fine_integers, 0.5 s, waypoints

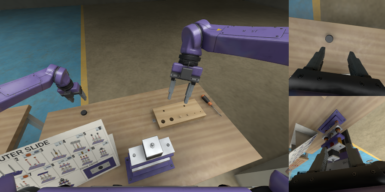R 392 -128 376, -48 16 -87, -32 -95 0, 50. L 546 401 176, 12 2 -99, 20 -98 0, 62. Base. Head 0 50. Camera 127 0 701, 64 0 -77, 0 -100 0
39199,-12811,37624,-29189,4756,7855,5049,54650,40062,17641,-31079,-3211,-1895,6218,0,0,0,-10,8720

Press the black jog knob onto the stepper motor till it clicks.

39213,-12823,37616,-29187,4753,7870,5049,54612,43941,5031,-31206,-3598,-60,6218,7,0,1,-13,8720
